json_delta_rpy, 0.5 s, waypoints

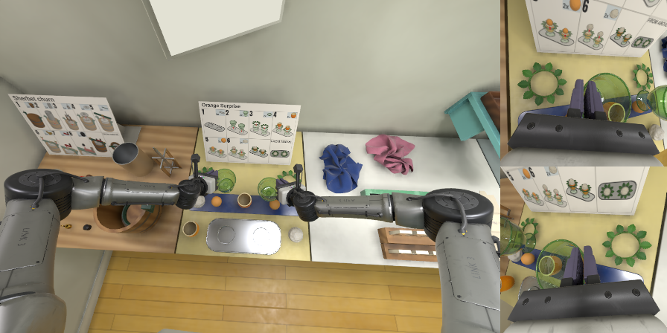R 479 -91 154, 62 41 -67, 38 -90 -19, 6. L 491 178 153, 68 -27 -68, -19 -96 20, 6. Base. Head 5 66. Camera 219 6 884, 41 4 -91, 9 -100 0

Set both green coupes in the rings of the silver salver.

{"right": {"position": {"x": -141.5, "y": 19.3, "z": -22.4}, "rotation": {"roll": 0.0, "pitch": 0.1, "yaw": 5.6}, "grip": 0.00}, "left": {"position": {"x": -136.5, "y": -13.3, "z": -9.3}, "rotation": {"roll": -0.4, "pitch": 0.0, "yaw": -3.2}, "grip": 0.00}, "base": {"forward": 0.0, "left": -0.1, "turn_left": 0.0}, "head": {"pan": -0.1, "tilt": 0.0}}
